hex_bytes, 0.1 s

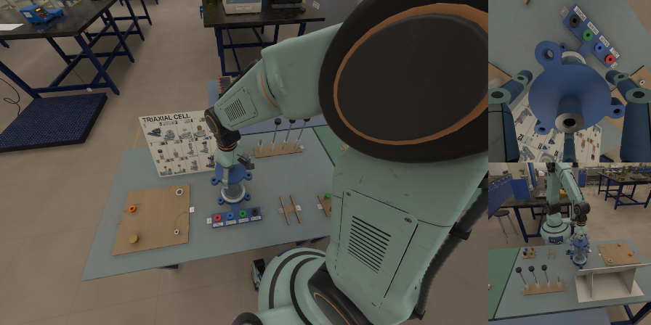R -50 522 324, 0 100 0, -94 0 -35, 124, tips 0 -70 147, 60 35 146, -61 35 147. Base. Camera 718, 0 82 57, 100 0 0

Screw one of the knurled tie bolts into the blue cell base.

8018007CE8008008001FE800800800800800800800800800800800800
